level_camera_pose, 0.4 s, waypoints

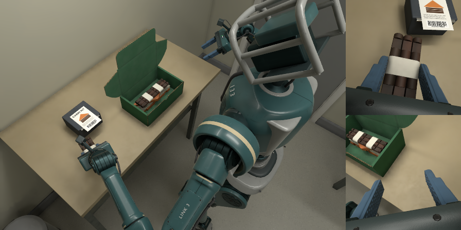R 192 783 909, -74 67 -3, -5 -1 100, 68. L -268 865 422, -44 72 54, 78 1 62, 50. Base. Camera 973, 4 82 57, 100 -5 0
R548696477426567497495499600068 L433716356456572554578501562050 B500500500

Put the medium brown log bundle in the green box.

L454707381484571568597500523032
